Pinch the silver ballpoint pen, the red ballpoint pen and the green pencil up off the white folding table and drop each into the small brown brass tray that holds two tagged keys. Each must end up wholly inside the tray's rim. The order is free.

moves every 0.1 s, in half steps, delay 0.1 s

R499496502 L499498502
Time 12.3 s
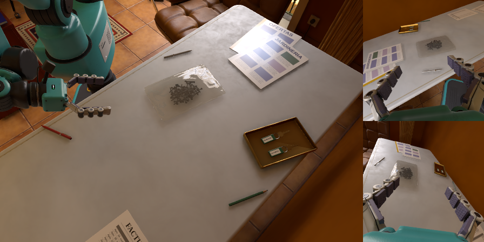C559 R446640355589537527534487407116e391538389 L497639478529553420408493462116e417532520

R499502502 L499502502
R499514502e500516500 L499514502e502516499
R498530501e499534498 L498530501e502534501
R498548501e499550498 L498548501e504550501
R499558502e499558490 L498558501e511558503
R499560502e499560490 L499560502e513558502
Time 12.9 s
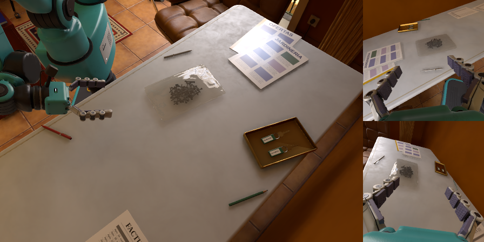C559 R446646355589537527534487407116e391545387 L497645478529553420408493462116e419538520

R499554502e501556496 L499556502e507556502
R498550501e499554498 L497552503e502554501
R496548501e501552502 L497550503e500554500
R496550501e500554500 L497550503e500554500
R499550502e501554502 L499550502e498554501
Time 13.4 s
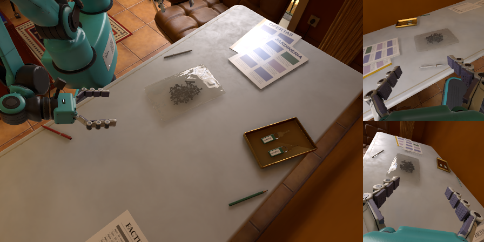C559 R446657355589537527534487407116e391555387 L497656478529553420408493462116e420548520

R499542502e501550510 L498542501e489552497
R499528502e501536516 L498528501e484540496
hold
L499502502
hold
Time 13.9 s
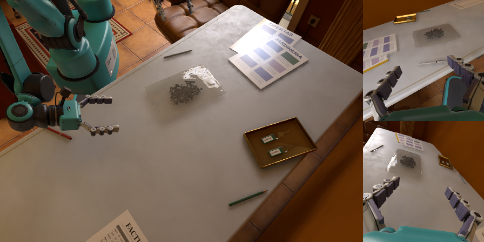C559 R446665355589537527534487407116e391564389 L497664478529553420408493462116e417557520

hold
R486500502499506502486 L502498514500496500500
R471502502500512508473 L507498529500492500500
R452506502500520515500 L514498552500486500500
R439510504501526518468 L518498566500482500500
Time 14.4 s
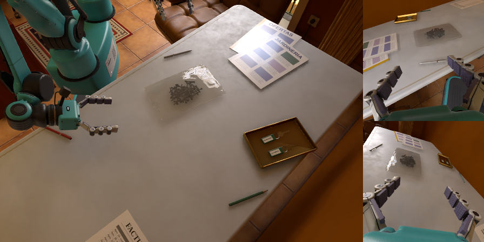C559 R443666355589539523530488405096e390562392 L498664481531553421409493459116e417557520

R426512504503532522500 L519498571500480500500
R420514503503536524484 L516498566500482500500
R416514505504536526500 L510498555500484500500
R414516505504536526484 L507498544500488500500
R412518506506536525500 L504498526
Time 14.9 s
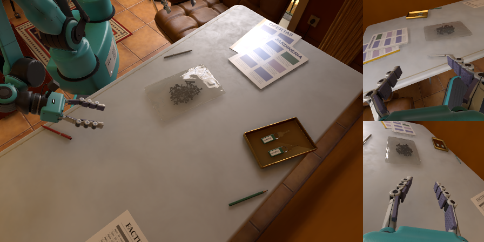C559 R428669356585552504509493401058e387558406 L502664494541553425415493448116e417557523

R409518504506536525484
R407520505508536527500
R406520506509536529500
R404522506509536529500
R401524505509534531500
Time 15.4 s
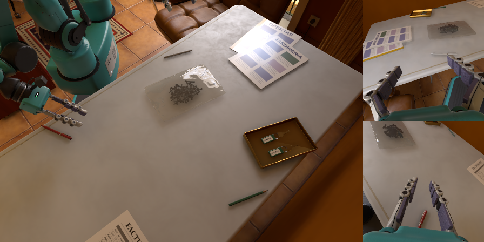C559 R409673357573567487484498401034e389555419 L502664496542553426416493446116e417557523

R397528504511534530500
R392530503511532530500
R398534502510530526500
R410538498508524520500
R435540492507516515500
